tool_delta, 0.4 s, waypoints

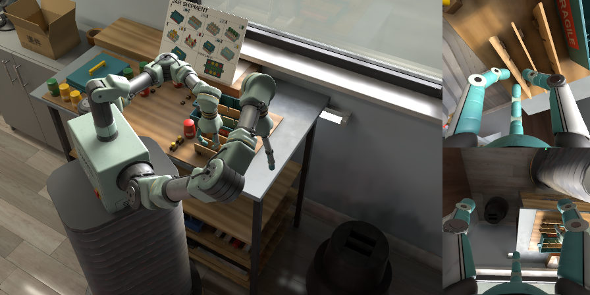R 82 1066 1025, 0 100 0, -53 0 85, 142, tips 0 -82 147, 71 41 147, -71 41 147. L -68 1369 1355, 0 100 0, 52 0 86, 26, tips 0 21 147, 18 -11 146, -18 -10 147. Base. Camera 2340, -2 72 70, 100 2 0

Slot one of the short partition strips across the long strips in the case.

R500501500500500500500 L490486514500500500499t500501499i500500500m500500500 B500500500
